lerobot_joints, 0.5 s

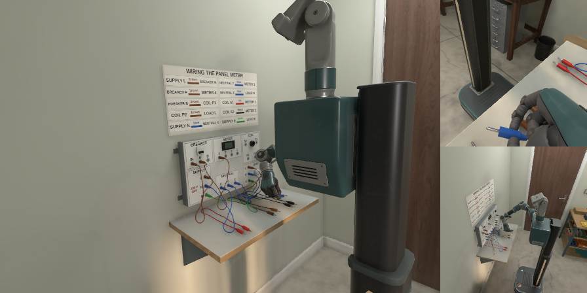R joints 85 58 -115 89 -59 80 98, 381 -282 51, -35 -28 -89, -38 91 -14, 1, tips 16 35 106, 21 56 108, 6 45 61, -10 43 55, -22 42 50. Torso joints 721. Base. Camera -235 580 474, 76 -63 -15, -64 -76 -6
{"j1.pos": 84.9, "j2.pos": 58.1, "j3.pos": -115.5, "j4.pos": 88.8, "j5.pos": -59.0, "j6.pos": 80.1, "j7.pos": 97.7, "grip.pos": 1, "thumb_x.pos": 15.9, "thumb_y.pos": 34.8, "thumb_z.pos": 106.1, "index_x.pos": 21.3, "index_y.pos": 55.9, "index_z.pos": 108.3, "middle_x.pos": 6.4, "middle_y.pos": 45.2, "middle_z.pos": 61.5, "ring_x.pos": -10.3, "ring_y.pos": 42.5, "ring_z.pos": 55.1, "little_x.pos": -22.0, "little_y.pos": 42.1, "little_z.pos": 50.1, "t1.pos": 720.6, "forward.pos": 0.0, "left.pos": 0.0, "turn_left.pos": 0.0}

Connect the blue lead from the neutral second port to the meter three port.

{"j1.pos": 96.9, "j2.pos": 56.8, "j3.pos": -117.3, "j4.pos": 106.5, "j5.pos": -74.3, "j6.pos": 84.2, "j7.pos": 95.8, "grip.pos": 0, "thumb_x.pos": 18.8, "thumb_y.pos": 45.9, "thumb_z.pos": 100.0, "index_x.pos": 21.2, "index_y.pos": 44.8, "index_z.pos": 101.2, "middle_x.pos": 6.4, "middle_y.pos": 45.2, "middle_z.pos": 62.5, "ring_x.pos": -10.6, "ring_y.pos": 43.3, "ring_z.pos": 55.2, "little_x.pos": -21.9, "little_y.pos": 42.0, "little_z.pos": 51.0, "t1.pos": 719.3, "forward.pos": 0.1, "left.pos": 0.0, "turn_left.pos": 0.0}
